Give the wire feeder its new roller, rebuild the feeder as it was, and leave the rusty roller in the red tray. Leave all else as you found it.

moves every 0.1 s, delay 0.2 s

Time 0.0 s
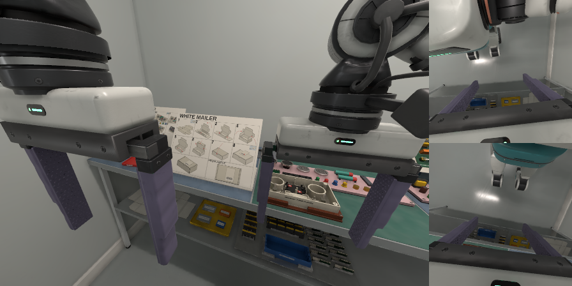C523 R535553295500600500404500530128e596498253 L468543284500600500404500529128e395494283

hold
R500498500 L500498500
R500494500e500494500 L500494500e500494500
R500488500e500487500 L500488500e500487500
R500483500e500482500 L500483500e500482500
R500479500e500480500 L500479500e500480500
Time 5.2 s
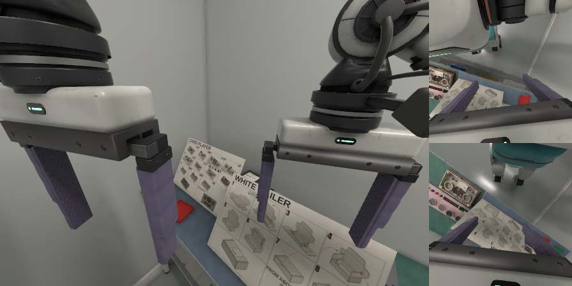C523 R535553295500600500404500530128e596498253 L468543284500600499404500529128e395494283

B502500487
B505500473
B509500460
B512499450
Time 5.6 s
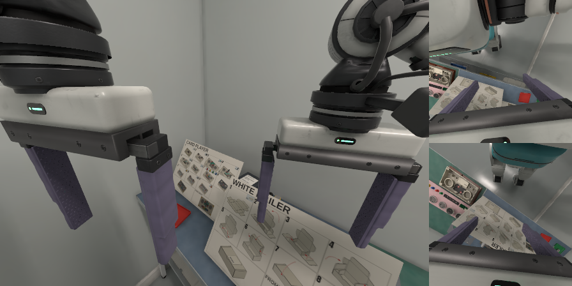C522 R535553295500600500404500529128e597498253 L468543284500600500404500529128e396494285

R501500499 L501500500 B515499441
B516499434
B517499429
B518499426
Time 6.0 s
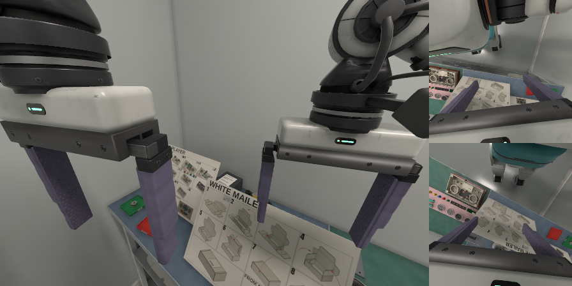C523 R535553295500600500404500530128e598498251 L468543284500600500404500529128e397494287

B518499426
B517499430
B515499435
B513499442
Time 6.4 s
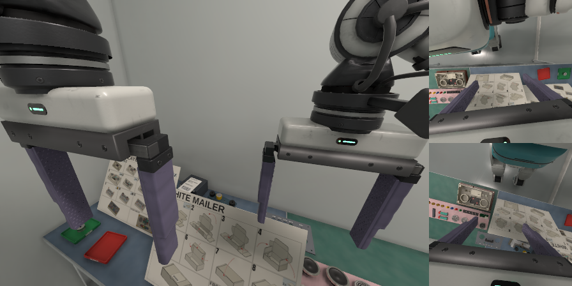C523 R535553295500600500404500530128e598498251 L468543284500600500404500529128e397494286

B511499452
B509500463
B506500475
R499500500 B503500488
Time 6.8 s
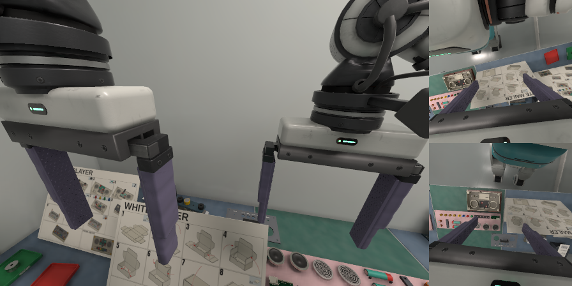C523 R535553295499600500404499530128e597498252 L468543284500600500404500529128e396494284

R499500500 L499500499
hold
hold
hold
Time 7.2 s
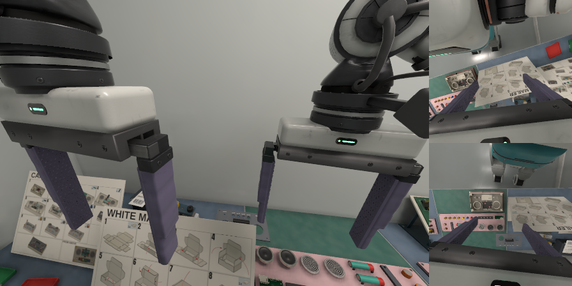C523 R535553295500600500404500530128e596498253 L468543284500600500404500529128e395494283

L499496508500497500460
L498492518500493500460
L496492532500489500460
L494495544500485500460e502503506
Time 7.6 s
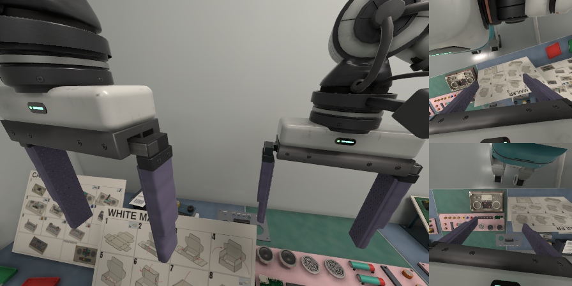C523 R535553295500600500404500530128e596498253 L468542287500600500403500526128e395494284

L494497550500483500460e504503507
L493499551501483500460e506503509
L493500552501483500460e508502510
L493500553501483501473e512501511
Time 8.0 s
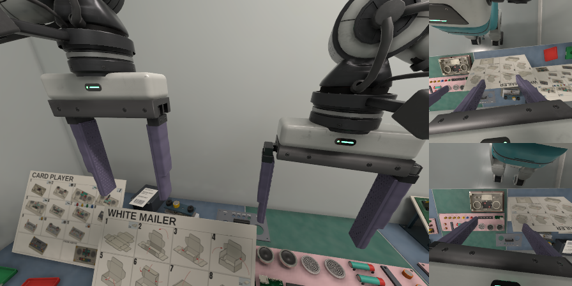C523 R535553295500600500404500530128e596498253 L465539306501600499400501504082e397496287

L494502553501483501500e514501512
L494504553501483500500e515501512
L494508552501482500500e516502513
L494513550501482500500e517504515
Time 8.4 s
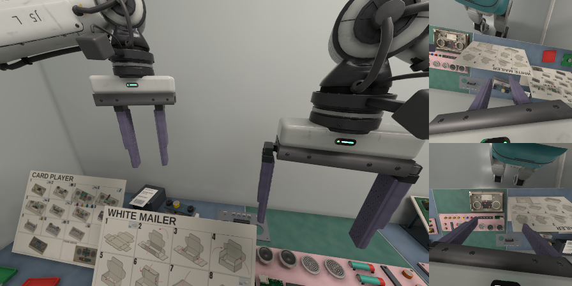C523 R535553295500600500404500530128e596498253 L462540329500600499403500477048e403497292

L494520548501483500500e516507515
L495527546501483500500
L496534541501483500500
L496539536501483500500
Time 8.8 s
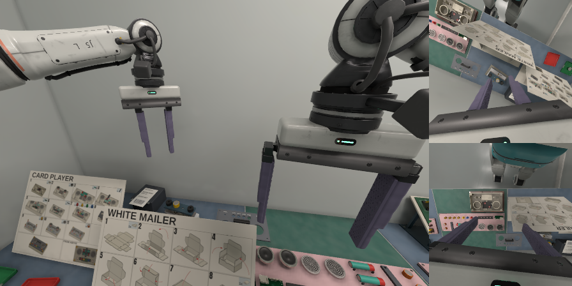C523 R535553295500600500404500530128e596498253 L459547350500600499412500452044e410500299

L497543530502483501500
L498546525501482500500
L498549520501482500500e502516510
L498550515501483500500e501515509
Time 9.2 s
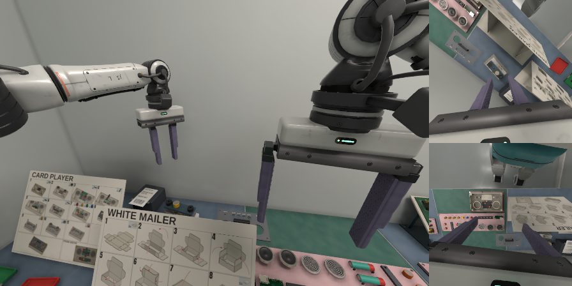C523 R535553295500600500404500530128e596498253 L457564365500600499428499431044e414508306

L499551511501483500500e498521509
L499551508501483500500e496526509
L500549505501484500500
L500544503500485499500
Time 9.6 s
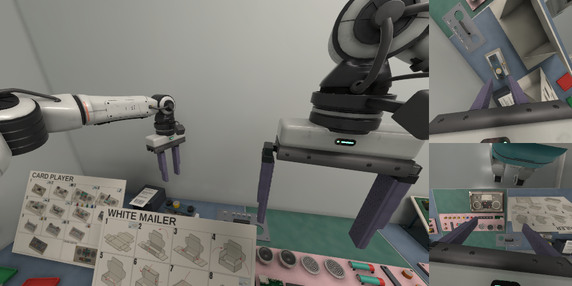C523 R535553295500600500404500530128e596498253 L456587371500600500449499414044e414517310

L500533501500489499500
L500521501501493500500
L500510500
L500503500500499500500
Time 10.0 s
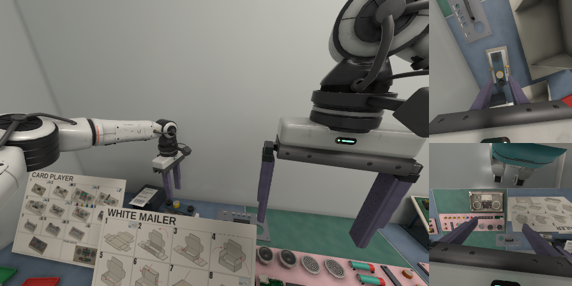C523 R535553295500600500404500530128e596498253 L456604372500600500467500406044e414523312

hold
hold
hold
hold
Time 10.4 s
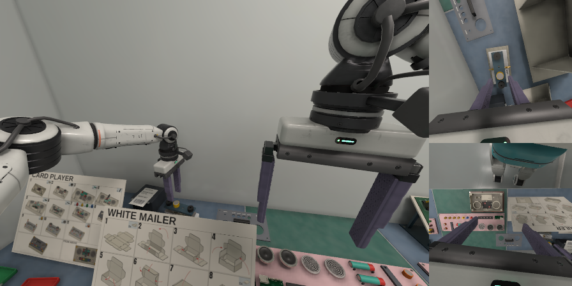C523 R535553295500600500404500530128e596498253 L456606373500600500469500405044e414524313

hold
L501506500
L502514500
L502522500500501500500
L501526501
L500523501
L500515500500500500460
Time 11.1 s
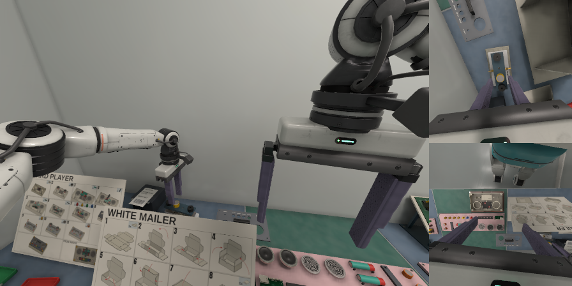C523 R535553295500600500404500530128e596498253 L457613372500600500468500405044e415528314

L500507500500500500460
L500502500500500500460
hold
L500500500500500500475
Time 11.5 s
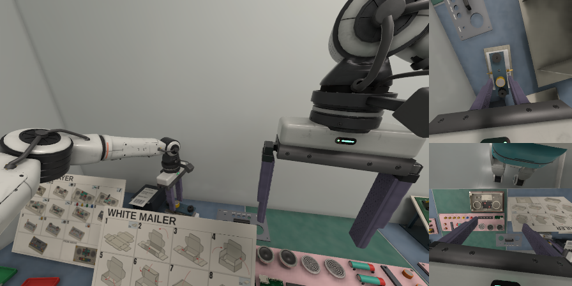C523 R535553295500600500404500530128e596498253 L457619373500600500468500405034e415530314

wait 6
L500496500
L500492500
L500488500
L501484500
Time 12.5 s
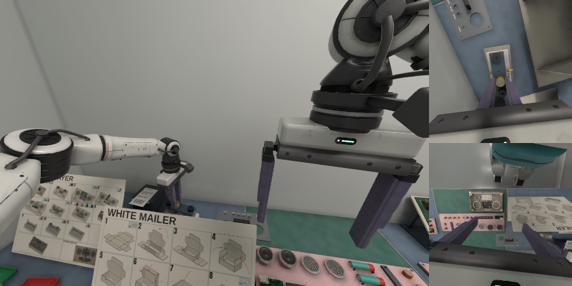C523 R535553295500600500404500530128e596498253 L457618372500600500468500405025e415529314

L501480500
L500489499
L499498500
hold
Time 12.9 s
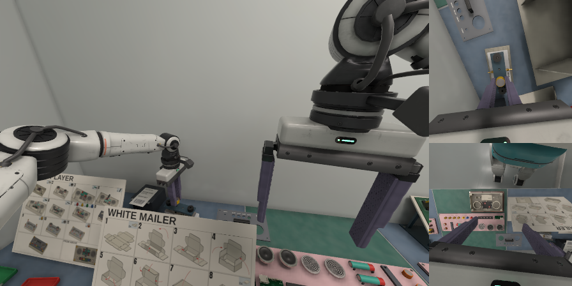C522 R535553295500600500404500529128e596498253 L457613373500600500468500405025e414527314

hold
hold
L508494499
L517489497
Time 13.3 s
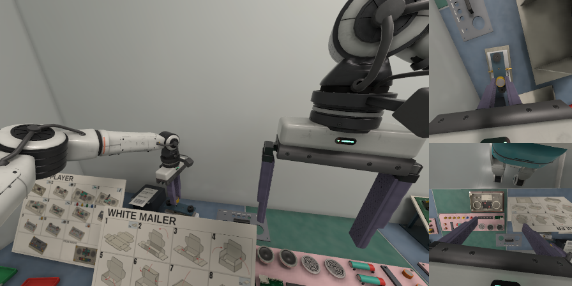C523 R535553295500600500404500530128e596498253 L457613373500600500468500405025e414527314

L531490494
L543496492
L549505492
L549513492
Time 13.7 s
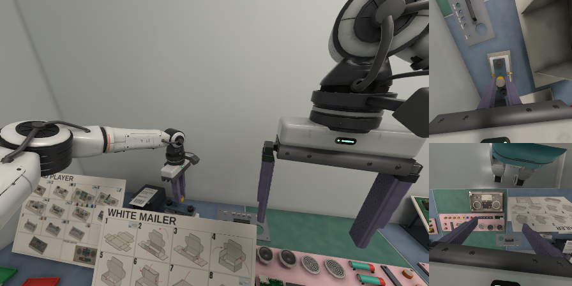C523 R535553295500600500404500530128e596498253 L467609371500600500468500405025e422525316

L541527493
L530539495
L518548497
L509550499e513524502
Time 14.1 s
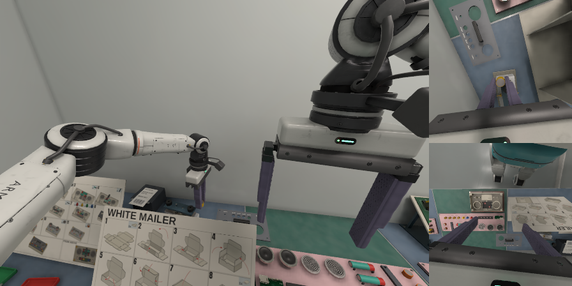C523 R535553295500600500404500530128e596498253 L487618368499600499468499405025e435532319

L503546499
L501538500
L500526500
L500515501501500500515
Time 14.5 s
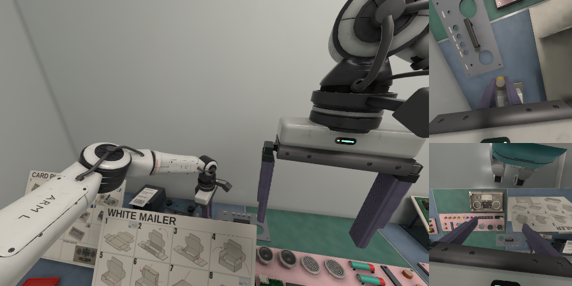C523 R535553295500600500404500530128e596498253 L490639367500600499468499405025e441543319

hold
L500501500
hold
hold
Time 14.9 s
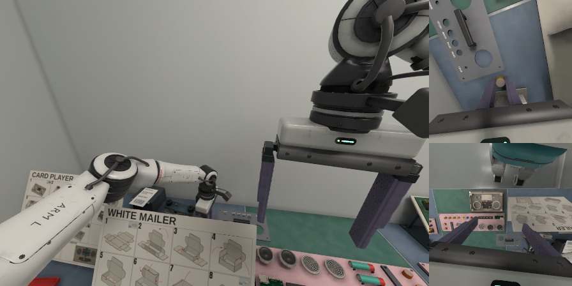C523 R535553295500600500404500530128e596498253 L490644367500600500468500405025e442545319

hold
L500500500
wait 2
L500490500
L500479500500502500496
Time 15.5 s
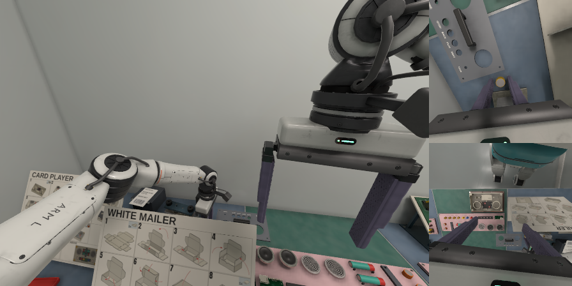C523 R535553295500600500404500530128e596498253 L490645367500600500468500405040e442545319

L499467500500513500500
L496458500500524500500
L492452502500530500500
L488452503499533500500
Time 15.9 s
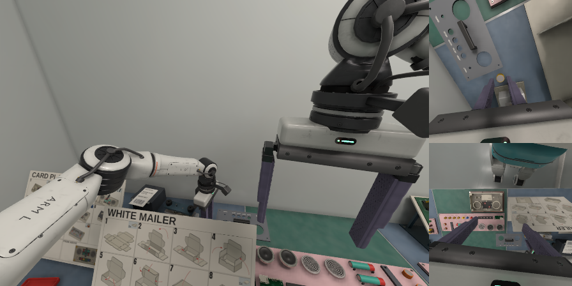C523 R535553295500600500404500530128e596498253 L490631367500600501450501413036e437537319

L480456504499533500500
L471462505499533500500e477480494
L461471508500534500500e473486494
L455482510500534501500
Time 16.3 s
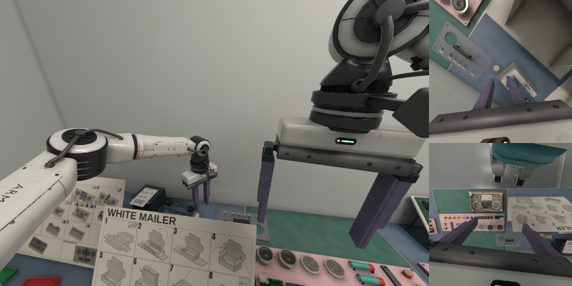C523 R535553295500600500404500530128e596498253 L481611369501600500415501448036e428528317

L452492510500533501500
L452498510500533500500
L455503510500531500500
L461506508500527501500
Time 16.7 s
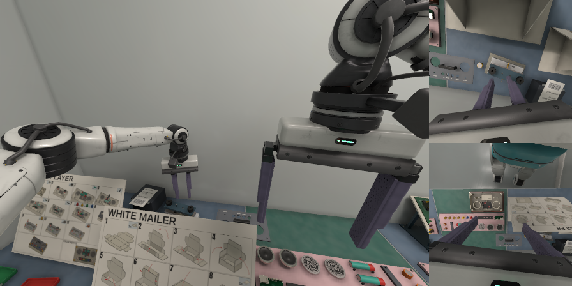C523 R535553295500600500404500530128e596498253 L460606373501600500400501497036e414528314

L475509505500520501500
L489511503500513501500
L496508501500506501500
hold
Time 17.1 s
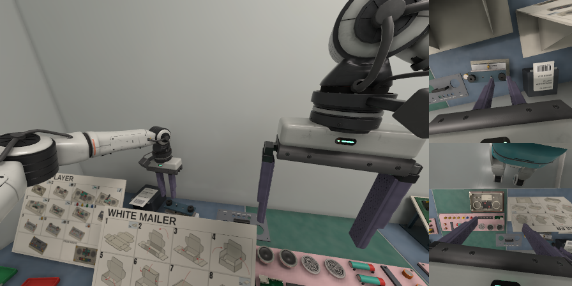C523 R535553295500600500404500530128e596498253 L449610376500600500404500528036e409531312

L500501500500500500500
hold
hold
hold
L500510500
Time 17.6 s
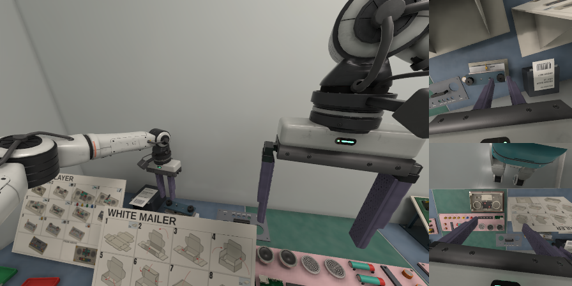C523 R535553295500600500404500530128e596498253 L448611376500600500404500529036e409532313

L500519500
L499521501
L500516501500500500464
L500509500
hold
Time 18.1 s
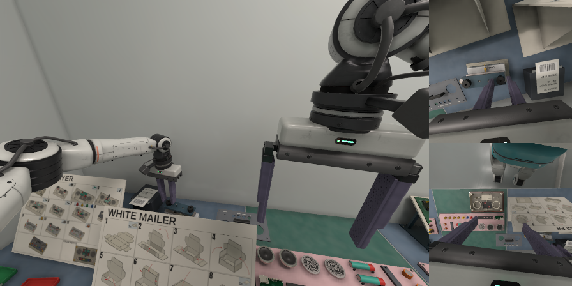C523 R535553295500600500404500530128e596498253 L448618376500600500404500529036e410535313

hold
hold
hold
hold
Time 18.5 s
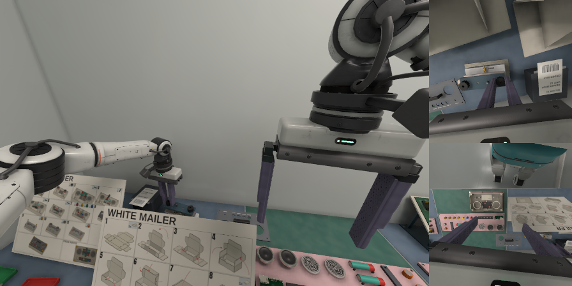C523 R535553295500600500404500530128e596498253 L448620376500600500404500529025e410536313

L500500500500477500500e501494499
L500500500500455500500
L500500500500447500500
L500500500500447500500
L500500500500447500500
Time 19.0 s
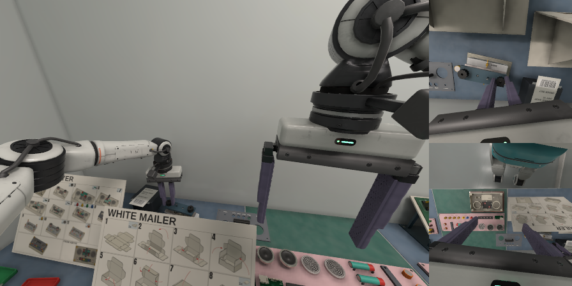C523 R535553295500600500404500530128e596498253 L448620376500600500403500476025e410534314

L500500500500447500500
L500500500500447500500e502495500
L501500500500447500500
L501500500500447500500
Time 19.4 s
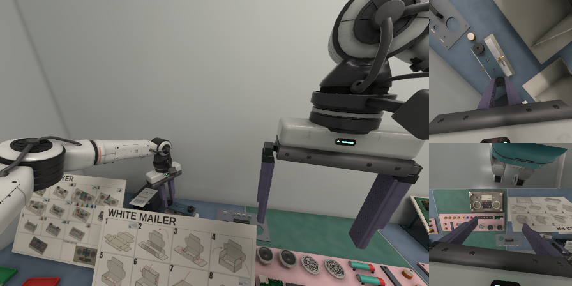C523 R535553295500600500404500530128e596498253 L448620376500600500450500413025e411533314

L501500500500447500500
L501500500500447500500
L501500500500447500500
L501500500500446500500
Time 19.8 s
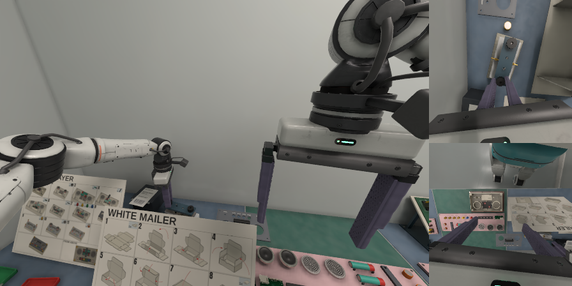C523 R535553295500600500404500530128e596498253 L448620376500600500529500404025e411532314

L501500500500446500500
L501500500500447500500e499502500
L500500500500447500500
L500500501500447500500
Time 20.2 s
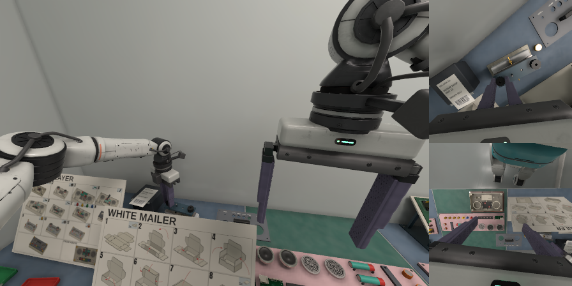C523 R535553295500600500404500530128e596498253 L448620376500600500589500455025e411531313

L500500501500447500500
L500500501500447500500e499501499
L500500501500447500500e498505500
L500500501500447500500
